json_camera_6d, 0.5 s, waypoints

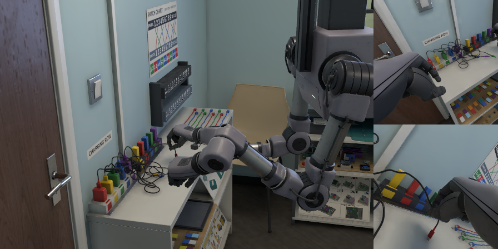R -65 85 1867, -50 60 62, -63 -75 22, 0, tips 21 38 125, 21 46 118, 5 34 76, -11 33 67, -26 33 61. L -15 178 1378, -8 73 68, 89 36 -29, 1, tips 21 -32 125, 22 -60 126, 5 -34 76, -11 -33 67, -26 -33 61. Base. Camera 785, -3 -94 -34
{"right": {"position": [-0.065, 0.085, 1.867], "rotation": [-0.597, 0.282, -0.751, -0.629, -0.746, 0.220], "gripper": 0.000, "thumb": [0.021, 0.038, 0.125], "index": [0.021, 0.046, 0.118], "middle": [0.005, 0.034, 0.076], "ring": [-0.011, 0.033, 0.067], "little": [-0.026, 0.033, 0.061]}, "left": {"position": [-0.015, 0.178, 1.378], "rotation": [0.455, -0.579, 0.676, 0.887, 0.360, -0.289], "gripper": 0.001, "thumb": [0.021, -0.032, 0.125], "index": [0.022, -0.060, 0.126], "middle": [0.005, -0.034, 0.076], "ring": [-0.011, -0.033, 0.067], "little": [-0.026, -0.033, 0.061]}, "base": [0.000, 0.000, 0.000]}

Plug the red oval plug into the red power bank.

{"right": {"position": [-0.065, 0.115, 1.854], "rotation": [-0.596, 0.282, -0.752, -0.630, -0.745, 0.220], "gripper": 0.000, "thumb": [0.021, 0.043, 0.124], "index": [0.020, 0.039, 0.114], "middle": [0.005, 0.034, 0.076], "ring": [-0.010, 0.033, 0.067], "little": [-0.026, 0.033, 0.060]}, "left": {"position": [-0.015, 0.177, 1.378], "rotation": [0.456, -0.576, 0.678, 0.886, 0.361, -0.290], "gripper": 0.000, "thumb": [0.021, -0.031, 0.125], "index": [0.022, -0.060, 0.126], "middle": [0.005, -0.034, 0.076], "ring": [-0.010, -0.033, 0.067], "little": [-0.026, -0.033, 0.061]}, "base": [0.000, -0.001, -0.001]}
